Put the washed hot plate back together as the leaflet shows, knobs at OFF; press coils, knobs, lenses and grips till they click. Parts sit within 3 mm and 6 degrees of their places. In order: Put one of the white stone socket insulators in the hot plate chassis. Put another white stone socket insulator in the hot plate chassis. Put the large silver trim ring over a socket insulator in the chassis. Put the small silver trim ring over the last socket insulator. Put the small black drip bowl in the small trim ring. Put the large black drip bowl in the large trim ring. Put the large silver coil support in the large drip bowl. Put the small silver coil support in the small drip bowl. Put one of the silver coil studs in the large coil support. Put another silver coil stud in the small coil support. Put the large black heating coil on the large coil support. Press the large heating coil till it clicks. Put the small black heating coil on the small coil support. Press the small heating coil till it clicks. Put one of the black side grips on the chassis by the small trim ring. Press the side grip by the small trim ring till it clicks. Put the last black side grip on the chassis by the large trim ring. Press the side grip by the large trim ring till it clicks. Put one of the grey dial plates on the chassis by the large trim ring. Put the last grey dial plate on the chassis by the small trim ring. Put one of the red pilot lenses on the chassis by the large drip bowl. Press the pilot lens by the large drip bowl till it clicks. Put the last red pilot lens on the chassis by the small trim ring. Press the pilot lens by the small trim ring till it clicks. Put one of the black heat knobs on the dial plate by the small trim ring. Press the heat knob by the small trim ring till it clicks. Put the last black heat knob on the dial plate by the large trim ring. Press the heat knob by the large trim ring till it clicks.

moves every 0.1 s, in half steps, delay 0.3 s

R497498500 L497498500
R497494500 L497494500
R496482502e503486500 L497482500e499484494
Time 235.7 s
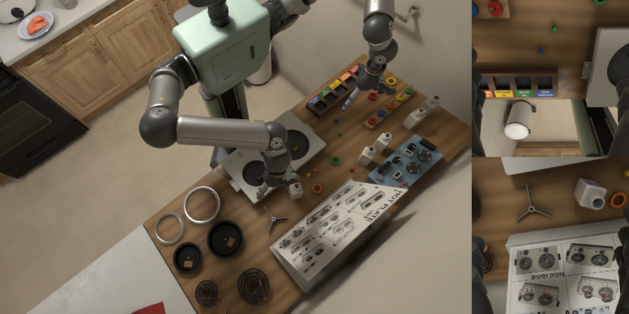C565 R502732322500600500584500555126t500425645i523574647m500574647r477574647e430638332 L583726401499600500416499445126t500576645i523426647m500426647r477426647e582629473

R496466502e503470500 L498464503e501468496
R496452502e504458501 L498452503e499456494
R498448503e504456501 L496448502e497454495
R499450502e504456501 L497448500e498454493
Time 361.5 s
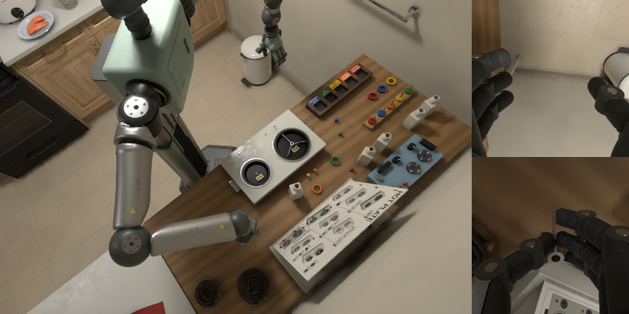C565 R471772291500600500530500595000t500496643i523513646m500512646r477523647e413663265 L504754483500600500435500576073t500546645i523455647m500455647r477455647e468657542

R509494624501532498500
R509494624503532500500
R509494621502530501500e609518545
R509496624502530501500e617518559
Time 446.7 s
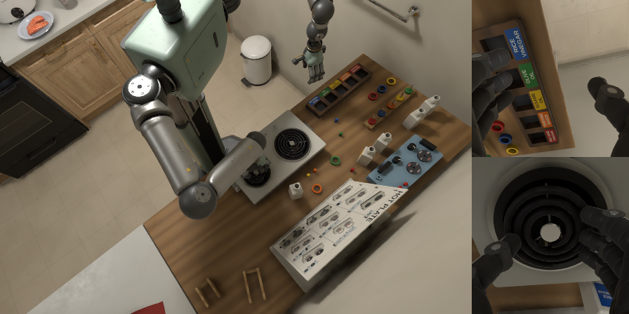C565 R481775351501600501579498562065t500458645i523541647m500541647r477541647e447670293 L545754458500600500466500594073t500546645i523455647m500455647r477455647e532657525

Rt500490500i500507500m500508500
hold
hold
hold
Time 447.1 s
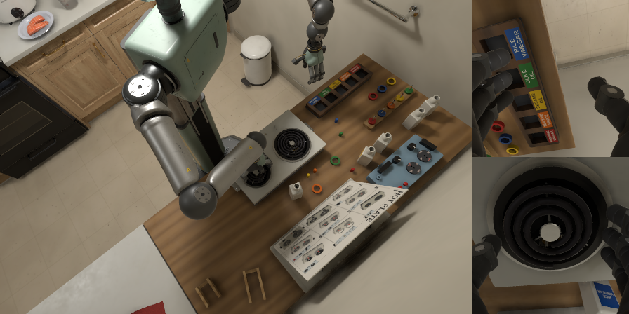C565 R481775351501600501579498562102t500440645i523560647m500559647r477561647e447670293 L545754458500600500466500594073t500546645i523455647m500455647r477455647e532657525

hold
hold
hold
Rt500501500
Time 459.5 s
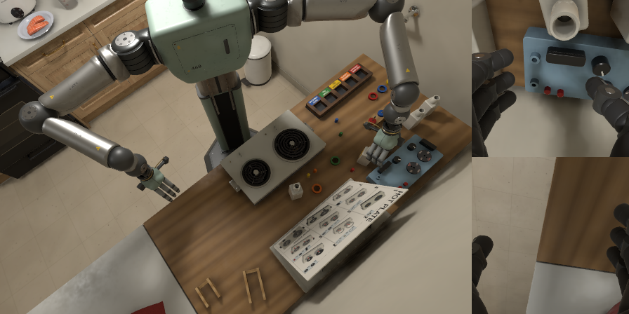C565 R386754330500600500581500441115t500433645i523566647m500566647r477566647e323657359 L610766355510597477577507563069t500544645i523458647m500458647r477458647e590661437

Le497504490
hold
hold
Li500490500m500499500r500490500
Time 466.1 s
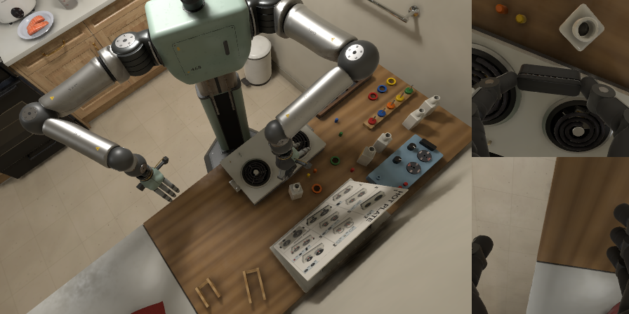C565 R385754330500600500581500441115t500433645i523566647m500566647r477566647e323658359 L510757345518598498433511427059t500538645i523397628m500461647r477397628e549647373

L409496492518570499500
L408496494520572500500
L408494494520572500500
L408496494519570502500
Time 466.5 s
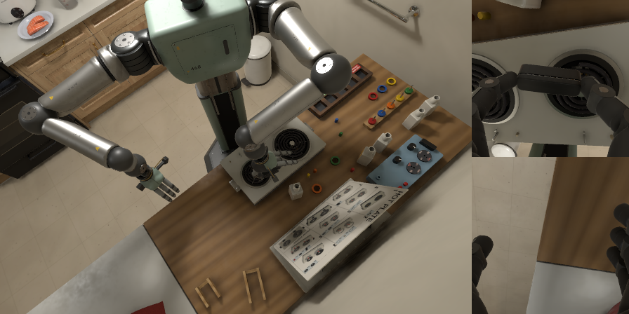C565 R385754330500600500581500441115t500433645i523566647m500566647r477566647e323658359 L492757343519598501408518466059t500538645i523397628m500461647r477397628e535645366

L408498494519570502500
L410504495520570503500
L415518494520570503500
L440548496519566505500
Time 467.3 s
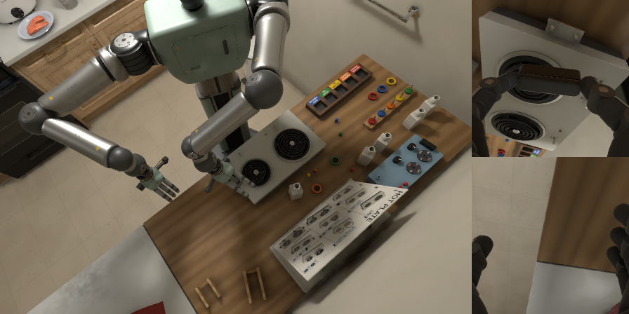C565 R385755331500600500581500441115t500433645i523566647m500566647r477566647e323658359 L454764340522597509430509571059t500538645i523397628m500461647r477397628e491652360

hold
hold
hold
hold
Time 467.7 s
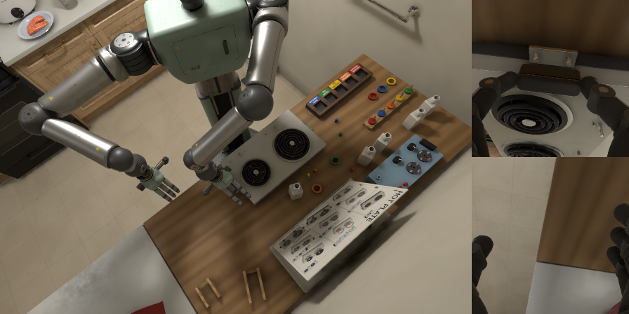C565 R386755330500600500581500441115t500433645i523566647m500566647r477566647e323658359 L453777340522597511438506579059t500538645i523397628m500461647r477397628e489661360

hold
L506500502
L508500503500500500500
hold
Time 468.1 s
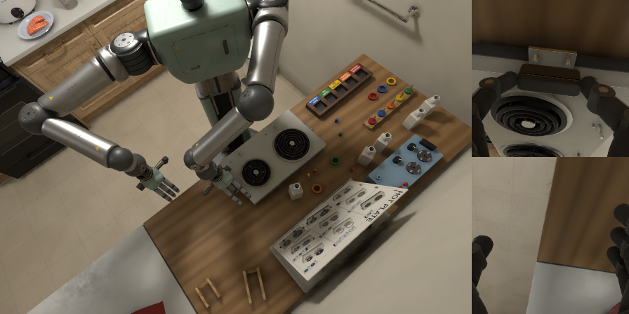C565 R385754331500600500581500441115t500433645i523566647m500566647r477566647e323658359 L453777340522597510438506579059t500538645i523397628m500461647r477397628e489661360

hold
hold
L500504503
L499510504497500500500
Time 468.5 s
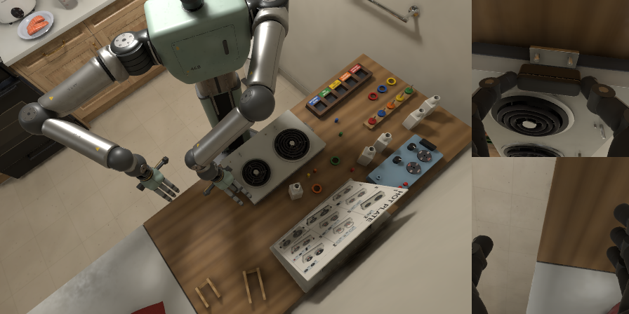C565 R385755330500600500581500441115t500433645i523566647m500566647r477566647e323658359 L453777340522597510438506579059t500538645i523397628m500461647r477397628e490661360

L499514504
L502514504499500502500e502520501
hold
L503502502
hold
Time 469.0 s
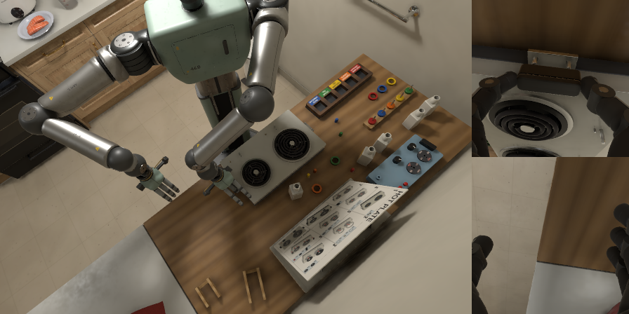C565 R385755330500600500581500441115t500433645i523566647m500566647r477566647e323658359 L453779340522597509438507579059t500538645i523397628m500461647r477397628e489663360

hold
hold
hold
L502504504
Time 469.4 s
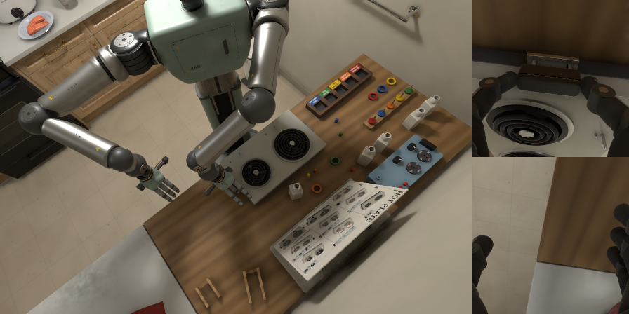C565 R385755330500600500581500441115t500433645i523566647m500566647r477566647e323658359 L453781340522597509438506578059t500538645i523397628m500461647r477397628e490665360

L502510504
L502514504
L503514502
L503510502
hold
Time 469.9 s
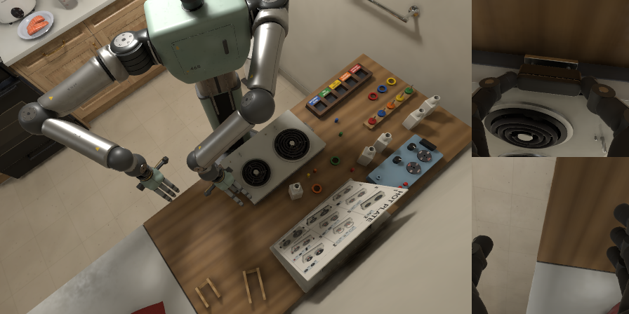C565 R385755330500600500581500441115t500433645i523566647m500566647r477566647e323658359 L453783340522597509438506579059t500538645i523397628m500461647r477397628e489666361

hold
hold
Lt500509500m500489500
Lt500513500m500485500
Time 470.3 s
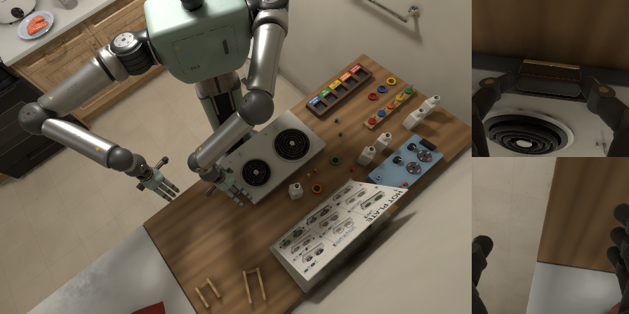C565 R385755330500600500581500441115t500433645i523566647m500566647r477566647e323658359 L453784340522597509438506579059t500538645i523397628m500461647r477397628e489667361

Lt500517499m500484499
Lt500506499m500494499
Lt500497500m500503500
Lt500493500m500507500
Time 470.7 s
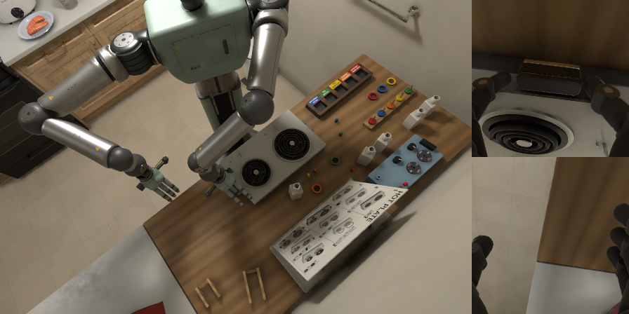C565 R385755330500600500581500441115t500433645i523566647m500566647r477566647e323658359 L453784340522597509438506578076t500545645i523397628m500451648r477397628e489667361

Lt500494500
Lt500496500
hold
hold
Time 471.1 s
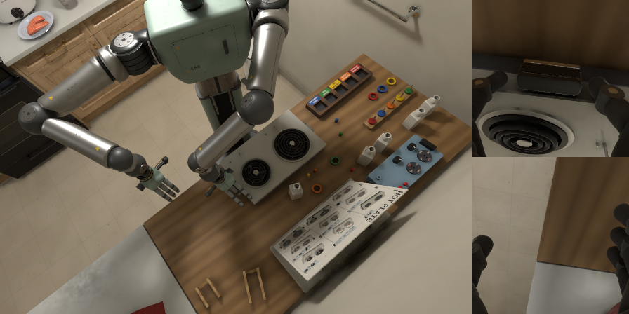C565 R385755330500600500581500441115t500433645i523566647m500566647r477566647e323658359 L453784340522597509438506578075t500545645i523397628m500452647r477397628e489667361

hold
L500482503500500503500
L503466502499500504500
L508472503494500513500
L509486505490500523500
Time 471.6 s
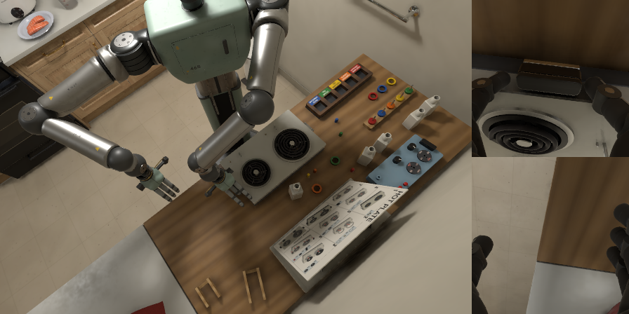C565 R385755330500600500581500441115t500433645i523566647m500566647r477566647e323658359 L453784340521597509438506579072t500543645i523397628m500453647r477397628e489667361

L513492503489500527500
L512494504489500527500
L506498505494500518500
hold
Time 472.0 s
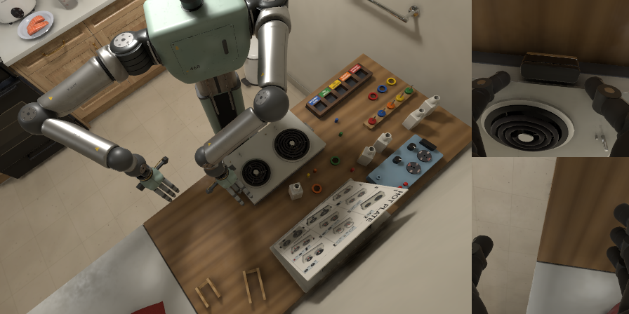C565 R385755330500600500581500441115t500433645i523566647m500566647r477566647e323658359 L454779340507600503438502578072t500543645i523397628m500453647r477397628e505662359

L499498502
L499498502
hold
hold
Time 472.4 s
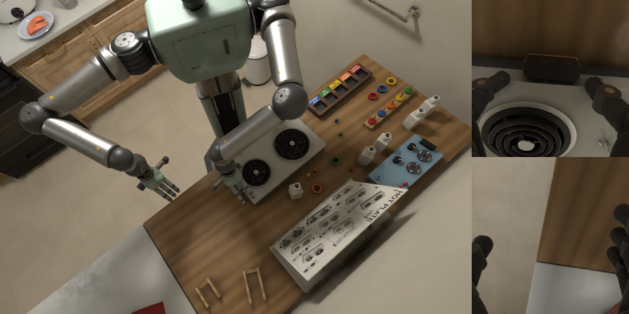C565 R385754330500600500581500441115t500433645i523566647m500566647r477566647e323658359 L455779340499600501438499578072t500543645i523397628m500453647r477397628e512661360

hold
L505498504
hold
hold
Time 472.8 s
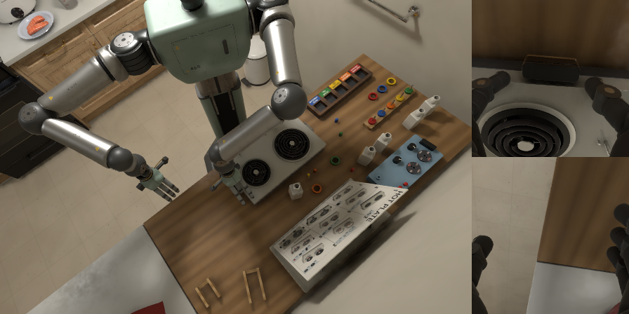C565 R385755330500600500581500441115t500433645i523566647m500566647r477566647e323658359 L455779340499600501438499578072t500543645i523397628m500453647r477397628e512661360

L500500503
hold
Lt500482500m500519500
Lt500473500m500516502
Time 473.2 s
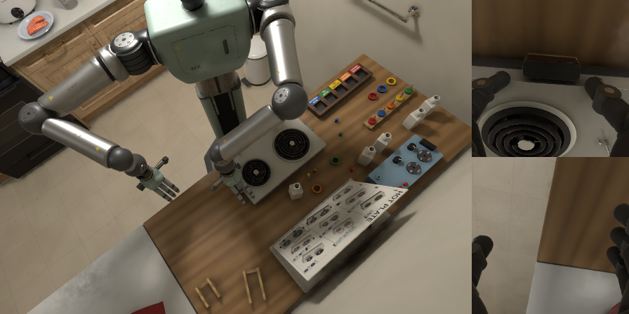C565 R385755330500600500581500441115t500433645i523566647m500566647r477566647e323658359 L455779340499600501438499578072t500543645i523397628m500453647r477397628e512661360

Lt500473500m500518501
Lt500475498m500517499
Lm500519498
Lt500490498m500518497
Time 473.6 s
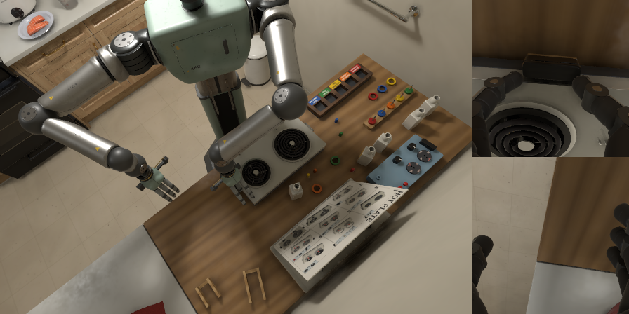C565 R385755330500600500581500441115t500433645i523566647m500566647r477566647e323658359 L455779341499600501438499578041t500526646i523397628m500467648r477397628e512661360

Lm500515497
hold
hold
Lm500504499
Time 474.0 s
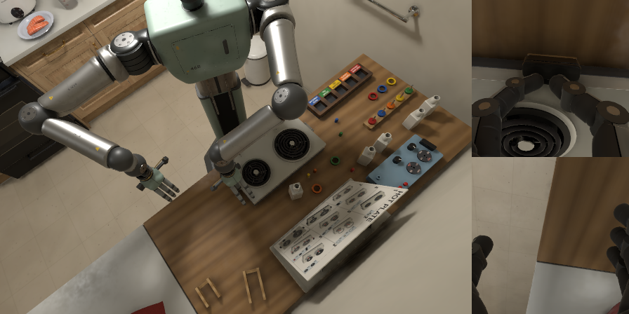C565 R385755330500600500581500441115t500433645i523566647m500566647r477566647e323658359 L455779341499600501438499578000t500507644i523397628m500490646r477397628e512661360

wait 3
L500498503
hold
L499498502
hold
hold
L502498504
